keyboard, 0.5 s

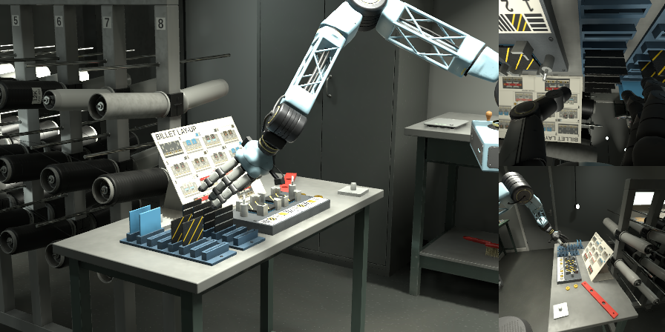R -43 517 1989, -51 75 42, -63 1 -78, 92, tips 0 -31 175, 30 107 170, 0 84 178, -30 107 170. Base. Camera 1509, 0 22 98, 100 0 0

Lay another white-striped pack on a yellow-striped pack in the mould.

> a7 f73 s11 i2 q3 j2
